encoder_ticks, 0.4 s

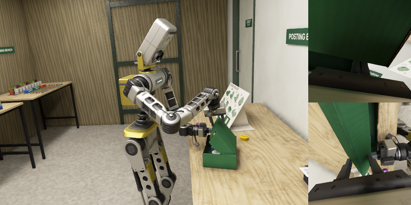R joints 59 28 -59 102 70 -86 -33, 454 -32 988, 11 38 -92, -99 -7 -15, 48. L joints 12 11 -65 95 -75 -74 95, 452 37 917, 99 17 1, -17 98 -8, 2. Torso joints 470. Base. Camera 641 -1360 1476, -38 89 -25, 93 37 -8
2725,2368,1372,3208,2848,1072,1678,48,2181,2169,1310,3126,1192,1205,3124,2,470,0,0,2048

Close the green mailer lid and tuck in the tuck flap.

2729,2352,1373,3157,2889,1048,1661,48,2180,2170,1306,3126,1184,1205,3132,0,470,0,0,2048
